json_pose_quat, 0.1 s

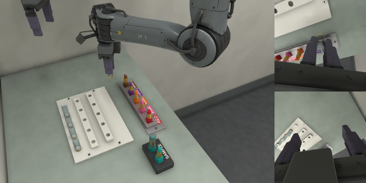R 534 22 264, 0 0 -100, 0 -100 0, 94. L 298 70 124, 1 1 -100, 3 -100 -1, 19. Base. Camera 108 760 668, 9 -72 -69, -99 -11 -1
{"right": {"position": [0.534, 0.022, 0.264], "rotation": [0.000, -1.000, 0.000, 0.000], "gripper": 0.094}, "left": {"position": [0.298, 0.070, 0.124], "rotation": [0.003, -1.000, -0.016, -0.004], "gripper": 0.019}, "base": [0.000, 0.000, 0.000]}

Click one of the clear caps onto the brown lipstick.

{"left": {"position": [0.259, 0.046, 0.122], "rotation": [0.001, -1.000, -0.015, -0.002], "gripper": 0.000}}
